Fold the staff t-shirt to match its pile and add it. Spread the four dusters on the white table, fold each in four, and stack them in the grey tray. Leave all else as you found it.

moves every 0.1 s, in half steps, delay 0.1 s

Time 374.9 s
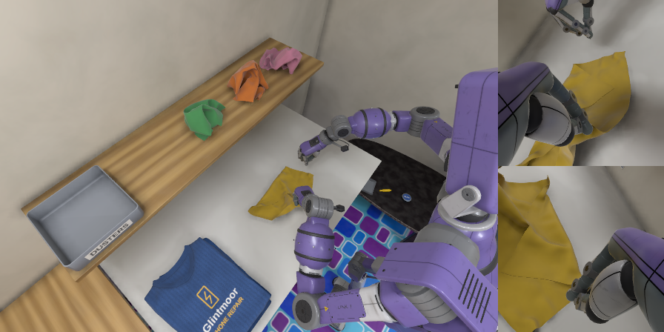C556 R563740415500600500401500484000t513546620i523548625m503550625r487552622e660680419 L553736363500600500516500401000t512442619i520451622m502439625r487447621e546714270

R510518482500490500500t500480501i502521501m500516500r501512499
R510520482500488500500t501490501i500514500m501509499r501509499
R509520483500488500500i498509498r500505500
R509522486500488500500t502500501i497502498m501501499
R509524486500488500500
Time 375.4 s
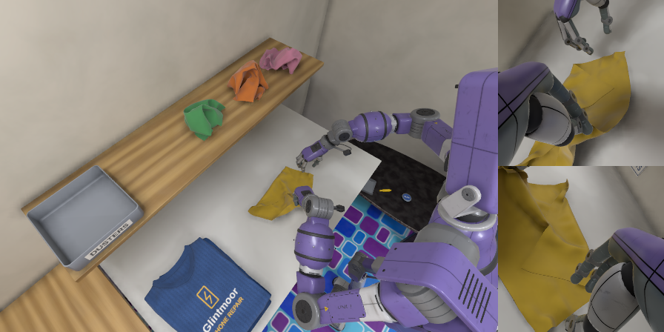C556 R566744411500600500403500475039t512520623i524574628m502574627r488572622e661681419 L553736362500600500516500401000t512442619i520451622m502439625r487447621e546715270

R506524489500488500500m501499499
R503524492500488500500t501501500i499499499
R502524496500490500500e493504498
R501524499500492500500t501501501i499499499
R500524500
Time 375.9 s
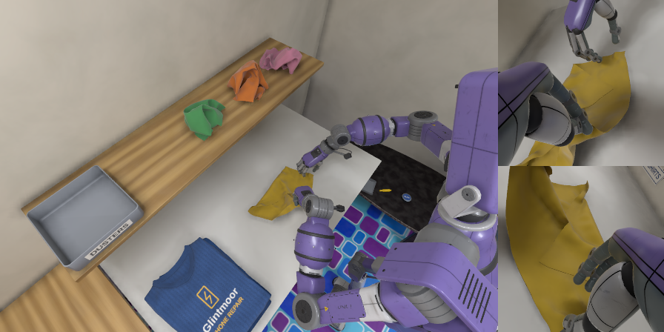C556 R567750409500600500406500465037t514520624i522573626m504573626r487573622e660683418 L553736362500600500516500401000t512442619i520451622m502439625r487447621e546714270

R501528499
R500524500
R500516500
R500508500
hold
